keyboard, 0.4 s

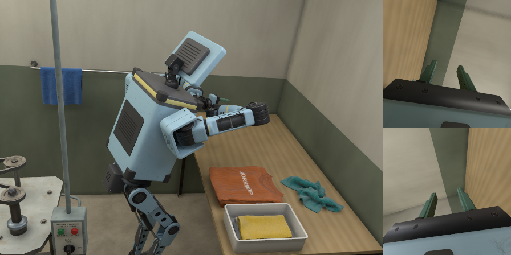R 377 858 1759, 85 18 49, -15 98 -9, 50. L 295 859 1911, 88 18 45, 16 -98 8, 50. Base. Camera 1981, 5 47 88, 99 -11 0

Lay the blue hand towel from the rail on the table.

B 1 44 2.0
